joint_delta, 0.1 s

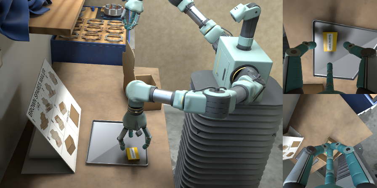R joints 128 36 -98 80 -111 118 -8, 554 -228 1160, 26 6 -96, -95 -19 -26, 0, tips 0 -6 146, 7 5 147, -7 5 147. L joints 113 53 -117 86 -106 99 36, 529 380 912, -1 -1 -100, 79 61 -1, 81, tips 0 49 147, 42 -24 147, -42 -24 147. Torso joints 272. Base. Camera 618 1448 1787, -8 -85 -52, -100 5 8

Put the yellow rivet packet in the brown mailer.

R500500500501500500500501t500502499i496499498m504498498 L496501500502496494506501t500500500i501500500m500500500 B500500500
